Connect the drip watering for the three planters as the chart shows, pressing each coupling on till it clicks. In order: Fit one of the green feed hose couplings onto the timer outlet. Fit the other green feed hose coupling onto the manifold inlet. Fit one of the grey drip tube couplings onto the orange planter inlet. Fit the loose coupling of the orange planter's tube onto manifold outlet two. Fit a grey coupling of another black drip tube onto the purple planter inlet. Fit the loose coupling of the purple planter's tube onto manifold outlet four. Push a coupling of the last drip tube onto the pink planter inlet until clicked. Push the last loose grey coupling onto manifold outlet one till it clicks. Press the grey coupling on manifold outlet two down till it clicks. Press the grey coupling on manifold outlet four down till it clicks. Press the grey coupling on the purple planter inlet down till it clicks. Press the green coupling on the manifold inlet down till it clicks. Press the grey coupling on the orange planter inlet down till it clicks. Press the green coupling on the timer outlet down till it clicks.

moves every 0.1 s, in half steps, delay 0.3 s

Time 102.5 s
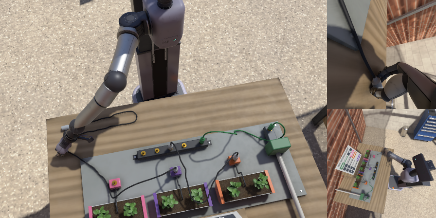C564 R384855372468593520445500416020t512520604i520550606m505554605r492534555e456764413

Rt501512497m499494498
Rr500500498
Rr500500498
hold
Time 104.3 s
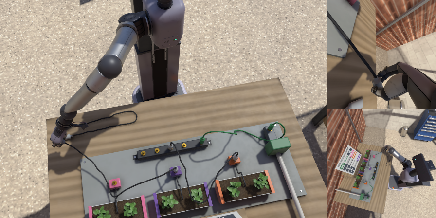C564 R386835376486599509446500416016t512523604i520551605m505552605r492536547e453741417

R618412530473498452500
R631428523474498454500
R639446518474498454500
R646464513472496455500
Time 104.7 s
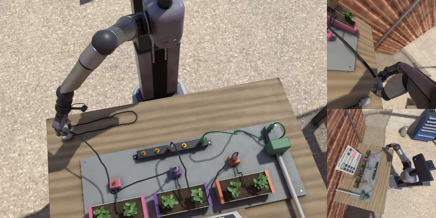C564 R399816382510599495447501415015t513523604i519551605m505552604r492536547e451721429

R648484506471496453500e504472533
R650502501471496453500
R647522493473498452500
R644540486473498452500t500511497i500493498m500495498r499501500
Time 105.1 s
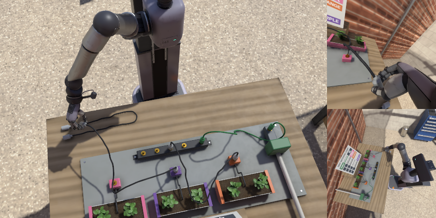C564 R419807384533593482449501414015t513523604i519551605m505552604r492536547e454710439

R635560479474498454500t500512496m500494498
R626576471474498454500t500512497
R606590464475498456500t500514496
R588598460475498458500t500516495i498492497m499493497
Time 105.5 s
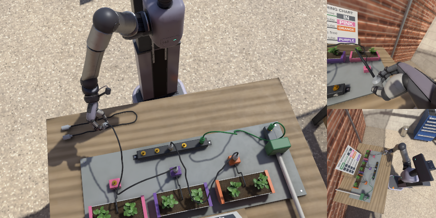C564 R442808383554578470450501413016t513523604i519551605m505552604r492536547e453710440

R562594461477498462500t501518495i498491497m499492497
R540582465480500469500
R521556477486500480500
hold
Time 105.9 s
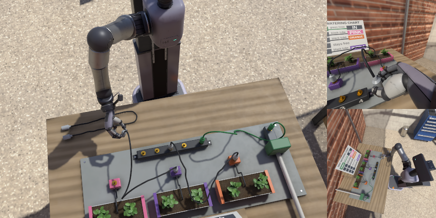C564 R460820378571559462452501412016t512523604i520551605m505552604r491537547e446724428

Rt501515496i499492497m500493497
Rt500511497i499494498m500494498
hold
Rt500512497
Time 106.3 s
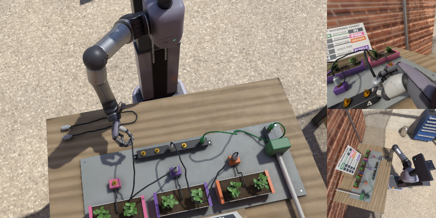C564 R465830373578546458452500412015t512523604i520551605m504552604r491537547e440740422

hold
hold
R518500491497500499500t501520493i499490496m500491496
R535502480t502527489i498487494m500488494
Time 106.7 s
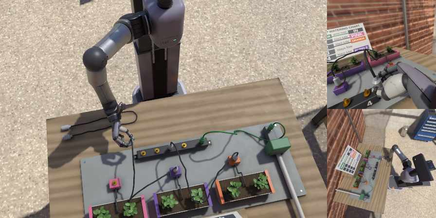C564 R465831373578545457452500412016t512523604i519551605m505552605r491537547e439741422

R554504469495500498500
R564508461493500498500t503528489i498486495m500486494
R565514463
R556520468494500500500
R539522479
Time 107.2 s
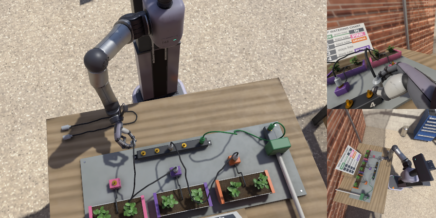C564 R469831371579544457452499412015t512524604i519550605m505552604r491537547e441742421

R522522490
R509524496
R504524500
R503528501
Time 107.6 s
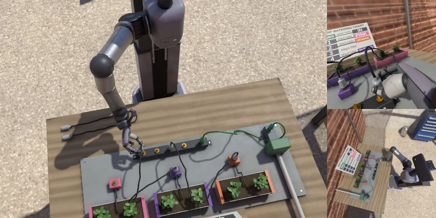C564 R478834365579543456452497412015t512523604i520550605m507551605r491537547e446746418

R501530502
R501532502
R501534502t503530487i497485494m497485493
R501530502t502534484i497483492m497484491
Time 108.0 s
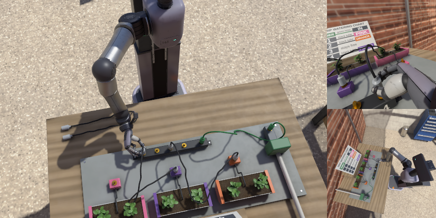C564 R479838364579543455452496412015t512523604i520550605m507551605r491537547e447750416

R501524502t502536482i496481491m498482490
Rt500537480i495480490
Ri492481491
Rt500538479m499483491
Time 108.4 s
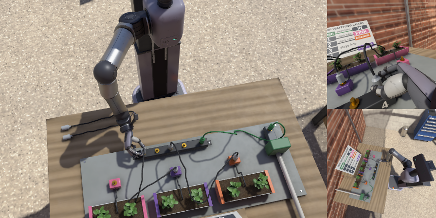C564 R479841364579541455452495412014t517524604i521551606m504550604r491537547e447754415

hold
hold
Rt498536481i497478490
hold
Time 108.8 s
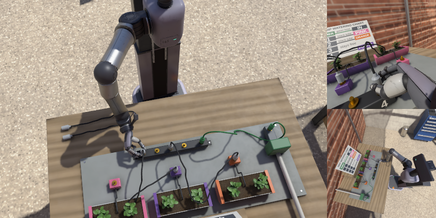C564 R479841364579541455452495412013t519525603i519551606m505550604r491537547e447755415

R503506501
R503500501
R503494501t496536481i495479490
R503490501
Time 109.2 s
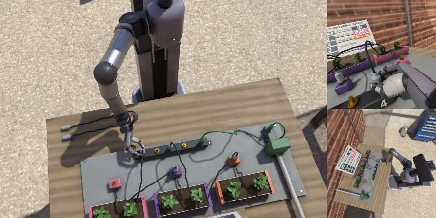C564 R478842364579542455452495412013t521525603i522551606m506550604r491537547e447755415

hold
R503494501
hold
hold
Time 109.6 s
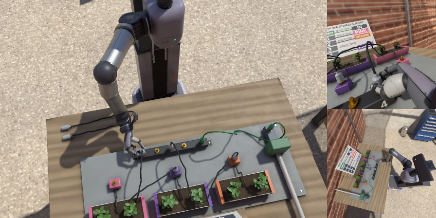C564 R478841364579542455452496412013t519525604i518551605m506550604r491537547e447754416

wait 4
R504498500
hold
hold
hold
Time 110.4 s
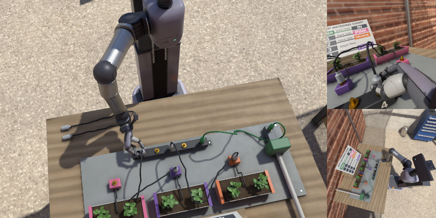C564 R479841364579543455452496412013t518525604i517551605m506550604r491537547e447753416

Rt498536480m498482490
R503500501
R503502501
Rt498520493i500489496m499490496
Rt501500500i500500501m499500500
